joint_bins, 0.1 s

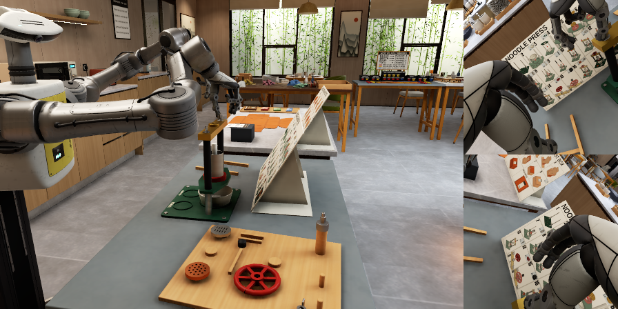R joints 89 26 -56 101 60 -87 59, 638 126 293, 5 2 -100, 86 50 5, 47, tips 13 17 134, 26 80 135, 6 80 135, -11 43 71. L joints 76 89 -46 106 -83 75 -160, 553 304 333, 0 0 -100, -94 34 0, 49, tips 13 -18 134, 25 -83 136, 7 -84 135, -11 -43 71. Torso joints 592. Base. Camera 509 -1041 492, 12 95 -29, 99 -13 -1

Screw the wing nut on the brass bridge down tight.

126 131 129 129 127 132 122 102 129 130 127 128 128 128 128 128 128 128 128 128 128 128 128 128 128 128 128 119 128 128 128 128 128 128 128 128 128 128 128 128 128 128 128 128
